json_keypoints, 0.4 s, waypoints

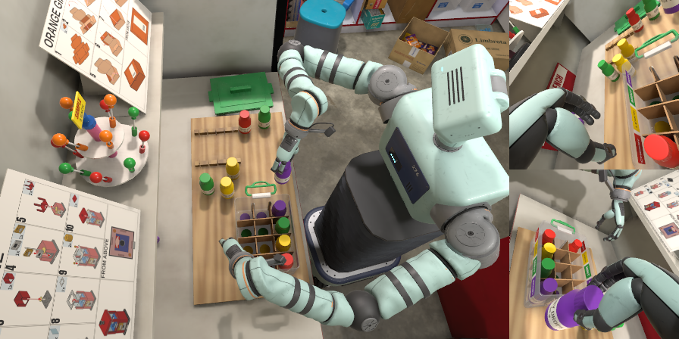R 415 -105 265, -1 0 -100, 80 60 -1, 30, tips 13 17 104, 18 60 105, 3 60 105. L 610 100 214, 0 0 -100, -41 91 0, 40, tips 12 -13 105, 18 -65 106, 4 -66 105. Base. Camera 617 286 1109, -12 -42 -90, -97 25 1
{"right": {"points": [416.6, -104.7, 385.2, 394.9, -120.1, 265.5, 434.9, -89.9, 264.9], "thumb": [13.5, 17.4, 104.1], "index": [17.8, 60.0, 105.1], "middle": [3.1, 60.2, 105.3]}, "left": {"points": [609.9, 99.6, 333.8, 597.7, 126.9, 213.7, 622.2, 72.3, 213.8], "thumb": [12.4, -13.0, 104.7], "index": [17.8, -65.2, 105.6], "middle": [3.5, -65.8, 105.4]}, "base": [0.0, 0.0, 0.000]}

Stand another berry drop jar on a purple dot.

{"right": {"points": [480.6, -53.0, 375.7, 463.3, -59.6, 255.8, 496.6, -46.8, 255.6], "thumb": [13.9, 26.9, 102.5], "index": [17.4, 54.5, 104.1], "middle": [3.3, 56.0, 104.2]}, "left": {"points": [610.4, 100.4, 333.4, 598.1, 127.7, 213.4, 622.7, 72.9, 213.4], "thumb": [12.6, -12.3, 104.7], "index": [17.9, -64.8, 105.6], "middle": [3.6, -66.1, 105.3]}}
